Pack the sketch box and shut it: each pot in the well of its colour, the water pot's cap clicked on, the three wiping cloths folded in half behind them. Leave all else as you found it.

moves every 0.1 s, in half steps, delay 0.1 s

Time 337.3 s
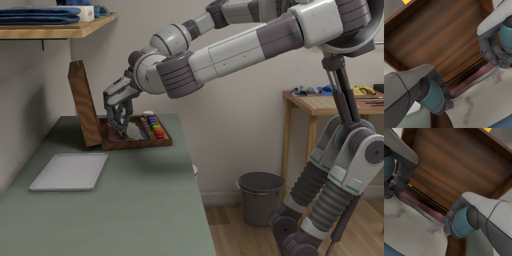C517 R415624704499600499404499472000t522552653i530570653m506561655e532519759 L428625659501600500598499520000t521457654i528440654m506442653e492555555

R478516496 L477516494
R479516494 L479514494
R479514494 L481514495
R481512495 L483512495
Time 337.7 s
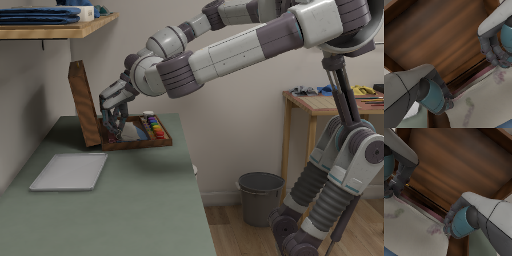C517 R411627703499600499404499472000t522552653i530570653m506561655e528521756 L424628658501600500598499520000t521457654i528440654m506442653e492555556

R484508497 L485508495
R490506498 L490506498
R494504499 L494504499
hold
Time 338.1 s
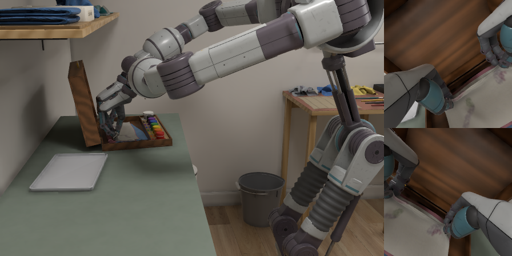C517 R408628702499600499404499472000t522552653i530570653m506561655e525522754 L422630658501600500598499520000t521457654i528440654m506442653e492556557

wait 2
Rt502522491i499490496m501494496 Lt503473490i501511495m500503498
Rt501506496i500499499m500505498 Lt502487495i502499499m500492500
Rt500488500i500509501m500510498 Lt501503499i502485501m500485501
Rt499481500i500511501m500516500 Lt500511500i501483501m500482501
